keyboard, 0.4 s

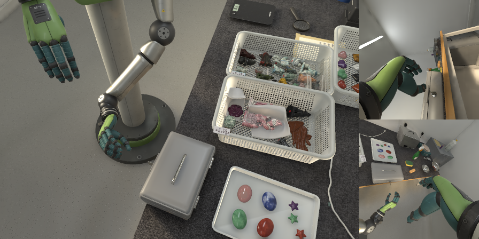R -270 469 486, 0 100 0, 43 0 -90, 96, tips 15 -12 123, 21 106 124, 4 106 125, -13 107 122, -28 104 102. L -196 842 425, 73 19 -66, 53 44 72, 36, tips 15 -21 124, 21 -72 126, 4 -73 125, -12 -73 122, -28 -74 110. Camera 896, 0 84 55, 100 0 0

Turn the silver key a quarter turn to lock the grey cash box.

L> a2 r1 w1 x1
